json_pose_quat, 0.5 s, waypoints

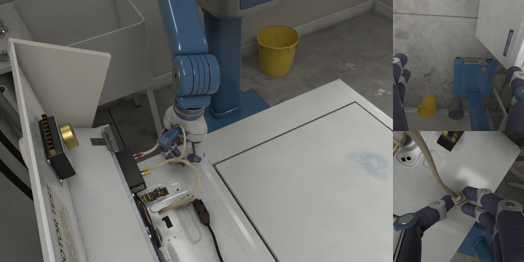R 608 -496 30, -10 -22 -97, -82 -53 21, 9, tips 0 -14 145, 12 13 147, -12 11 145. L 667 225 199, 0 0 -100, 0 -100 0, 126, tips 0 75 145, 12 -74 147, -12 -74 147. Camera 1080 -624 628, -64 24 -73, 43 90 -9
{"right": {"position": [0.608, -0.496, 0.030], "rotation": [0.122, 0.875, -0.469, 0.007], "gripper": 0.009, "thumb": [0.000, -0.014, 0.145], "index": [0.012, 0.013, 0.147], "middle": [-0.012, 0.011, 0.145]}, "left": {"position": [0.667, 0.225, 0.199], "rotation": [0.002, -1.000, 0.000, -0.001], "gripper": 0.126, "thumb": [0.000, 0.075, 0.145], "index": [0.012, -0.074, 0.147], "middle": [-0.012, -0.074, 0.147]}}

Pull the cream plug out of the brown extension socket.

{"right": {"position": [0.597, -0.458, 0.026], "rotation": [0.102, 0.824, -0.552, -0.075], "gripper": 0.000, "thumb": [0.000, -0.002, 0.140], "index": [0.012, 0.000, 0.142], "middle": [-0.012, 0.008, 0.144]}, "left": {"rotation": [0.002, -1.000, 0.000, 0.000]}}
